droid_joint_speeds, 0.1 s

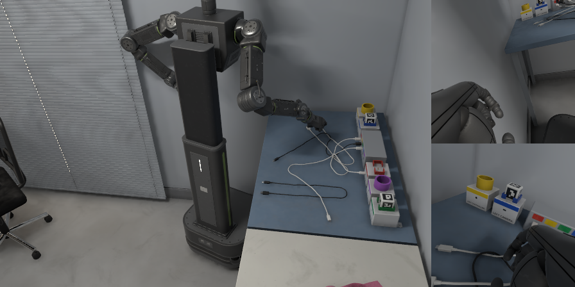R joints -55 16 29 108 14 -23 69, 194 -473 78, 39 18 -90, 42 -91 0, 15, tips 14 20 91, 14 59 92, 5 37 63, -8 34 55, -18 32 50. L joints -40 72 -38 118 -23 -2 71, 131 222 75, -21 -27 -94, -79 62 0, 13, tips 14 -21 90, 15 -58 91, 6 -37 62, -8 -33 55, -18 -33 50. Torso joints 929. Base. Camera -1359 -989 1152, 66 48 -58, 54 -84 -9

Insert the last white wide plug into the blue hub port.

[0.11, 0.56, -0.45, -0.19, 0.20, 0.25, -0.18, 0.81, 0.000, 0.000, 0.000, 0.000, 0.000, 0.000, 0.000, 0.000, 0.000, 0.000, 0.000, 0.000, 0.000, 0.000, 0.000, 0.00, 0.00, 0.00, 0.00, 0.00, 0.00, 0.00, 0.83, 0.000, 0.000, 0.000, 0.000, 0.000, 0.000, 0.000, 0.000, 0.000, 0.000, 0.000, 0.000, 0.000, 0.000, 0.000, 0.000, 0.000, 0.000, 0.00]
